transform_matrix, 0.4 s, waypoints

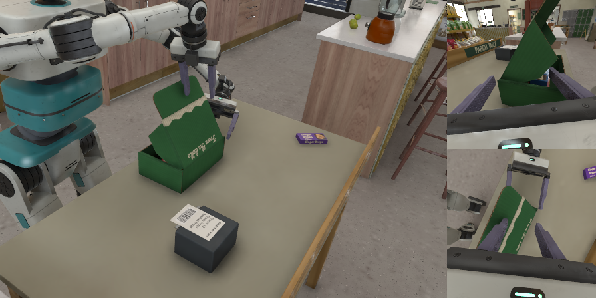R 465 140 1078, 2 29 -96, 98 18 7, 66. L 474 218 915, 21 -96 -16, -97 -23 12, 128. Base. Camera 905 -796 1543, -29 79 -54, 91 40 10
right matrix: -0.188 0.982 0.017 0.465 0.942 0.175 0.285 0.140 0.277 0.070 -0.958 1.078; gripper: 0.066
left matrix: 0.150 -0.965 0.213 0.474 -0.132 -0.233 -0.963 0.218 0.980 0.116 -0.162 0.915; gripper: 0.128
base: 0.000 0.000 0.000

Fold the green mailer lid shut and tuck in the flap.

right matrix: -0.233 0.972 0.005 0.441 0.932 0.222 0.285 0.163 0.276 0.071 -0.959 1.077
left matrix: 0.155 -0.955 0.252 0.445 -0.128 -0.273 -0.954 0.241 0.980 0.116 -0.164 0.915
base: 0.017 0.000 -0.039
